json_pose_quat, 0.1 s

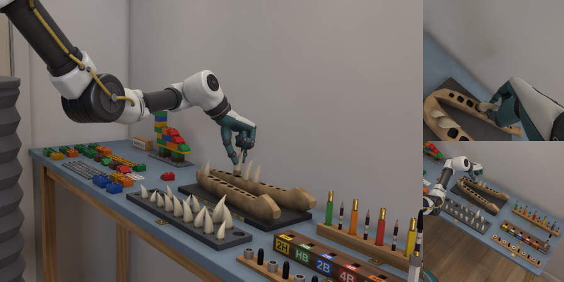R 605 -396 905, -3 -21 -98, 91 -41 6, 3, tips 15 32 124, 16 57 125, 6 45 63, -10 42 56, -22 41 51. Base. Camera -510 -860 1195, 88 43 -20, 45 -89 4
{"arm": {"position": [0.605, -0.396, 0.905], "rotation": [0.080, 0.836, 0.538, -0.073], "gripper": 0.003, "thumb": [0.015, 0.032, 0.124], "index": [0.016, 0.057, 0.125], "middle": [0.006, 0.045, 0.063], "ring": [-0.010, 0.042, 0.056], "little": [-0.022, 0.041, 0.051]}, "base": [0.000, 0.000, 0.000]}

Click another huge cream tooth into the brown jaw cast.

{"arm": {"position": [0.605, -0.396, 0.903], "rotation": [0.082, 0.844, 0.523, -0.082], "gripper": 0.000, "thumb": [0.016, 0.043, 0.120], "index": [0.018, 0.046, 0.121], "ring": [-0.011, 0.042, 0.057], "little": [-0.021, 0.041, 0.051]}}
